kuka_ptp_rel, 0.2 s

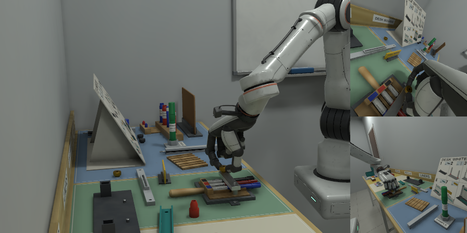R joints -41 7 113 -63 91 96, 476 185 41, 1 0 -100, 37 -93 0, 7, tips 20 45 155, 30 84 157, 9 63 98, -14 59 88, -31 58 80. Torso joints 340. Base. Camera 682 1458 483, -5 -98 -21, -100 6 -3

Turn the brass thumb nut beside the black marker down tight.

GRIP(0.0)
SET_thumb({thumb_x 2.8, thumb_y 0.0, thumb_z 0.0})
SET_index({index_x -0.9, index_y 0.0, index_z 0.0})
